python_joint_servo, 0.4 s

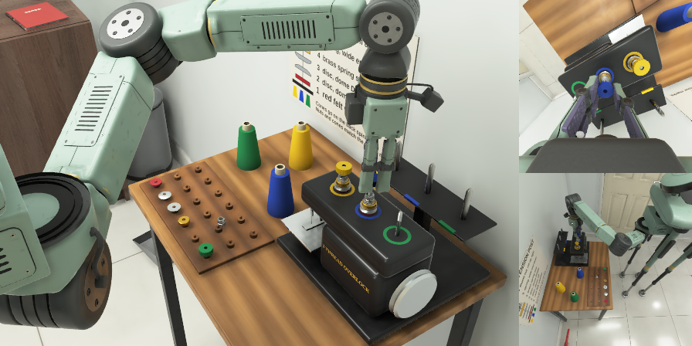R joints -52 113 77 99 65 98 -22, 700 -17 213, 0 0 -100, 49 87 0, 24. Torso joints 578. Base. Camera 220 -506 715, 40 70 -59, 85 -52 -3
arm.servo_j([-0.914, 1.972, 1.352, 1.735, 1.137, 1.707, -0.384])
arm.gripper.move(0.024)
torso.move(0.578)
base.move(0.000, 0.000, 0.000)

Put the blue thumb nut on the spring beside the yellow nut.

arm.servo_j([-0.926, 1.989, 1.383, 1.756, 1.125, 1.666, -0.580])
arm.gripper.move(0.018)
